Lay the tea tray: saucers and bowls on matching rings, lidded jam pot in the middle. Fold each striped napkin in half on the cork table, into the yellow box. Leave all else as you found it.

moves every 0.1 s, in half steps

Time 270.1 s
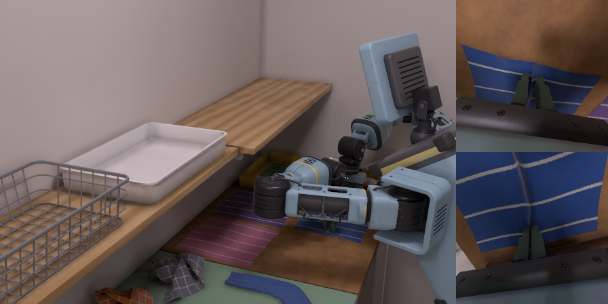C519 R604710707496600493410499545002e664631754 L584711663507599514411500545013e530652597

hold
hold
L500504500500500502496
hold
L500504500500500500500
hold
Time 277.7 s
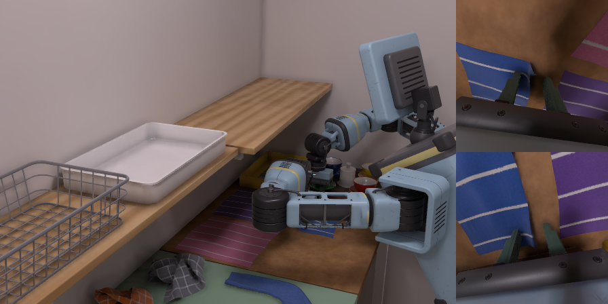C519 R578710716499600497410500543040e647637747 L560710671509597524407500537040e529655586

L500504500
R500504500
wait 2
R502504498500500500496 L502504500500500500496
R504504498 L502506498500500500494
R504504500500500500495 L502506498500500500495
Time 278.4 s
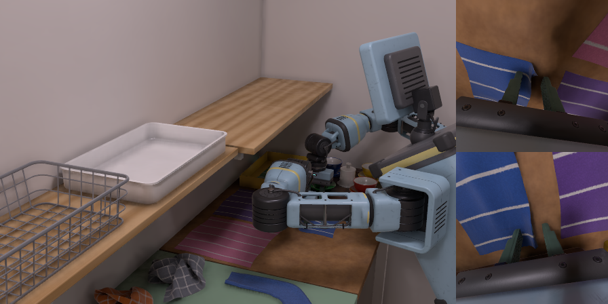C519 R578710716499600497410500543031e647637747 L560710671510597524407500537031e529656586

R504504500 L504506498500500500494
R504504500500500500496 L504506498500500502496
R506504497500500500494 L504506498500500502494
R504504500500500500495 L504506498
R504504500498500500494 L502506498500500500496
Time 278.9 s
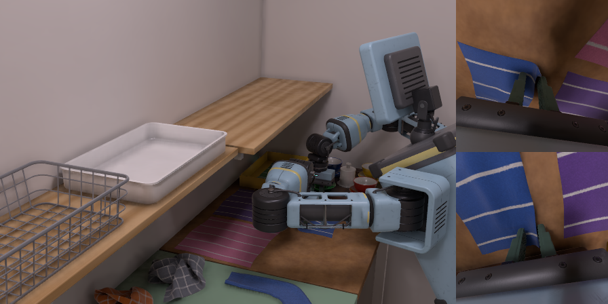C519 R579710716499600497410500543019e648637747 L561710671509596525407499537018e529656585

R504504500498500500496 L504506498
R504504500500500500494 L504506498498500500495
R506504499 L506506497
R506504499500500500496 L506506497500500500496
R506504497
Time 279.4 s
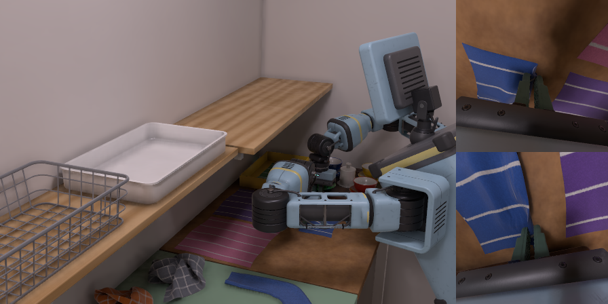C519 R580710715498600497410500543009e649637748 L562710670509596525407499537009e529656585

R506504497500500500497 L506506497500500498497
R508504497 L508506497498500498500
R508504497500500500497 L508506497498500500497
L508506497
hold
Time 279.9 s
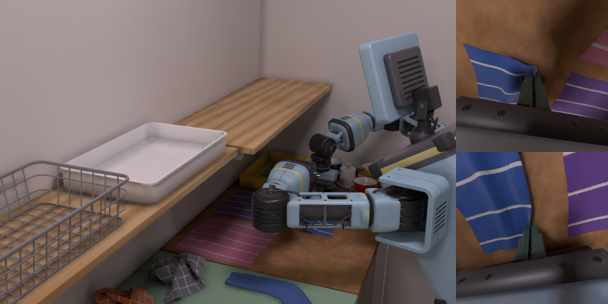C519 R581710715497600497410499543002e649637748 L563710670508597525407499537002e529656585

R504504500500500498504
hold
L504506498498500498504
R502504500
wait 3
R502502500 L504504498
R502498500e500492498 L504498498
R502484500500500502500 L502484500500502500500
R500468500503500506500 L500470500505502505500
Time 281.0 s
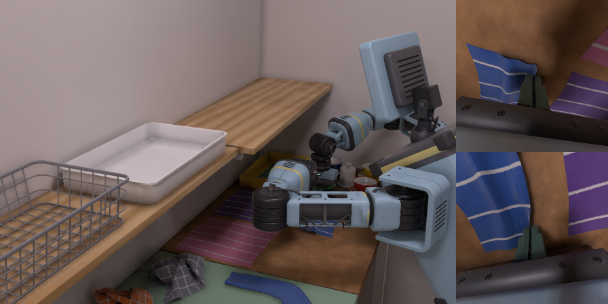C519 R581708715498600497410499543002e650635748 L563709670509597524407499537002e529654586

R498462500508500513500 L498464500508504515500
R494460501511502521500 L494460503511506523500
R494458501513502527500 L493460505513508527500
R494460501514502529500 L493462505516508528500e499476492
R494462503514502529500e529468502 L492462503516508528500e501474492
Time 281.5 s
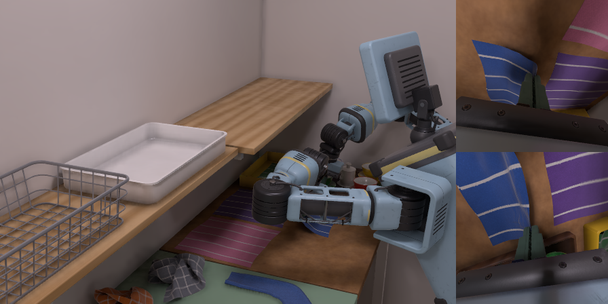C519 R580697715478597508413477543002e656628750 L562698671491593535412476541002e529649584

R492462503516502528500 L492462503516508528500e501476492
R487458506516502528500 L487460506518510528500
R485460506516504528500 L483462508517510526500
R481460508516504528500 L479460509517510526500
R477460511515504526500 L475458509519510526500
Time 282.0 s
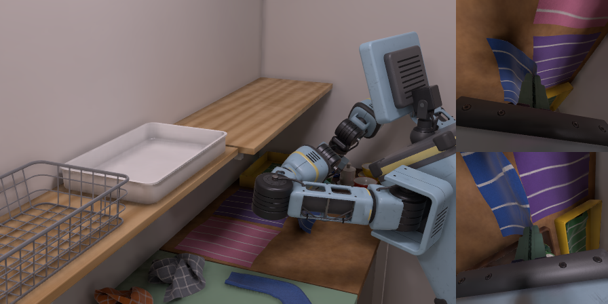C519 R576686717453585523424448539002e661620749 L558688672472581551426448542002e530644581

R475458511515506526500 L475458509519510526500
R473460511516506528500 L473458511519512526500
R472464518515504526500 L470462520517510524500
R467468528515504522500e500494496 L467468528515508522500
R463472539513504521500e500498498 L464474537515506520500e500498502
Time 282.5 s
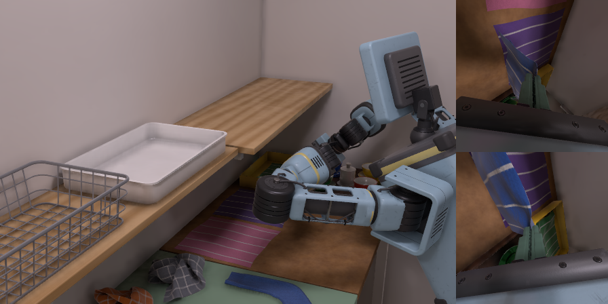C519 R569676721436568536441426533002e661618748 L550677677461564567444426538002e530644576

R459474543511504521500e498506502 L461474543515506520500
R459478545511504521500e497512504 L460474547514504518500
R460480547513504521500e497512504 L460478547512504519500
R462478549512504519500 L460478547512504519500
R462478549510504517500 L462478547512504517500
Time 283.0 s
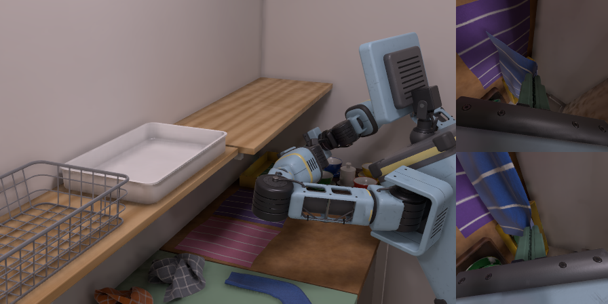C519 R558669734426550546457413526002e660620749 L539670690455547576460413530002e530645580

R468486552508502513500 L470486552509504511500
R477492559505502509500 L477492559507504509500
R484498565503502508500e514514512 L484496565
R486500566503500506500e513510510 L488500564504502503500
R486498564502500504500 L488500564504502503500
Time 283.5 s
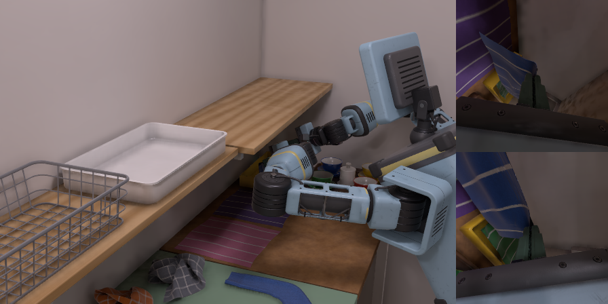C519 R551667751423541549465409523002e662625752 L533668706454539580468409525002e530647591

R486498564502502504500 L488500564502502504500
R488502566502502504500 L488498566502502504500e508498551
R488502566502500504500 L488500564502502504500
R488498564503500506500 L488500564502502504500
R488498564 L488500564504502503500
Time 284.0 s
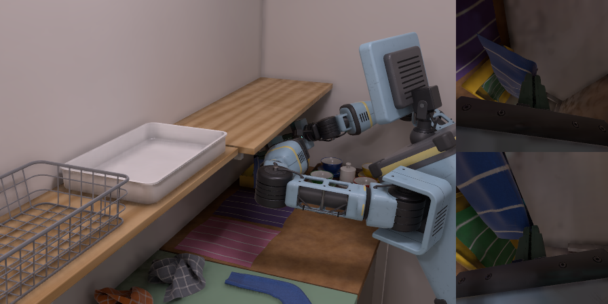C519 R548667769422537551469407521002e664629754 L530668724454535582471407524002e533648606

R492500565502502504500e504508503 L494500565
R498500567 L500500564502502502500
R504500566502502502500 L504500566
R506500566 L506500566500502502500
R508502565500502502500 L510502565e531496557
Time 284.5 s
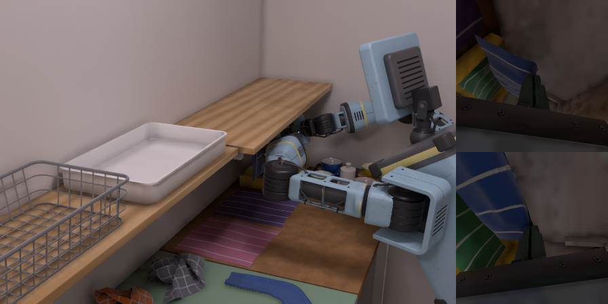C519 R548667787423535552471406520002e665632755 L530668743455533583473406523002e539649622

R508500565500502502500 L510502563e536496558
R508500565 L510500563502502502500e538498560
R508500565502502500500 L510500563e539506554
R508502562 L508504562500502500500e543506555
R505498556500502502500 L507502556500502500500
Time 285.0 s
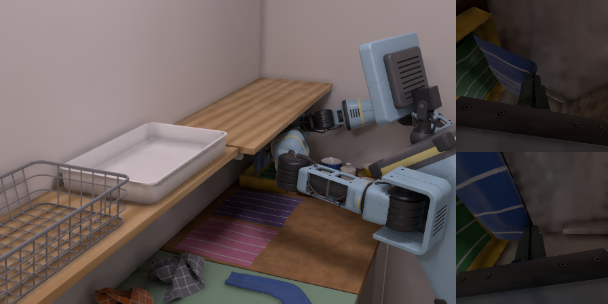C519 R550667805423535554471406520002e665633755 L532669761456532584474406523002e550649638

R504498536 L504498536
R502502516 L502500516
R500500504
hold
hold
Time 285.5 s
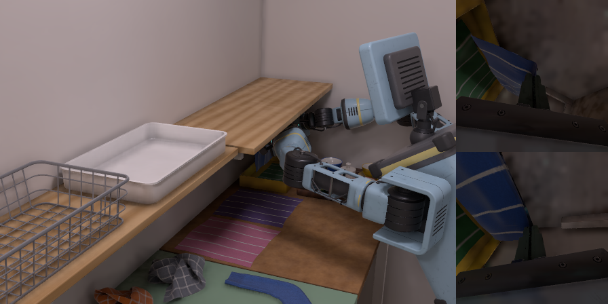C519 R551667810423534554472406520002e664634755 L533668766456532584475406523002e554649643

hold
hold
hold
hold
hold
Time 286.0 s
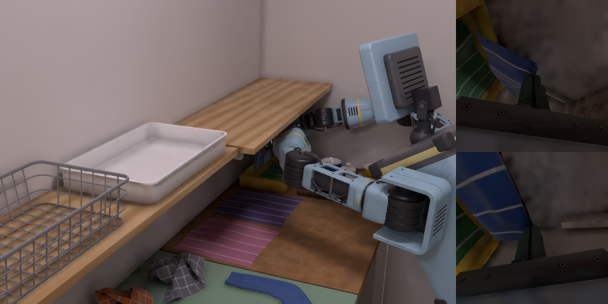C519 R551667810423534554472406520002e664634755 L533668766456532584475406523002e554649643

hold
hold
hold
hold
hold
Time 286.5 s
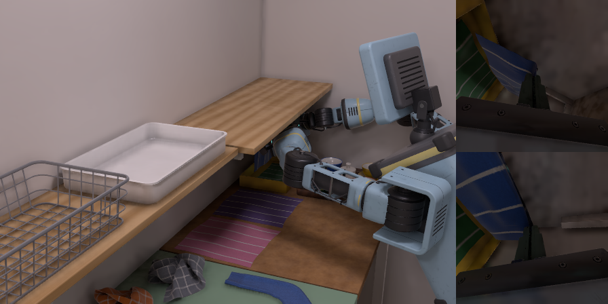C519 R551667810423534554472406520002e664634755 L533668766456532584475406523002e554649643

hold
R498502502 L500502500
R498506502500502498500 L500506500498500498500
R496516502495502493500 L496516502495502493500
R493524505493500489500e474496489 L493526505491502489500
R487530506490500487500e470508488 L489534505488500487500
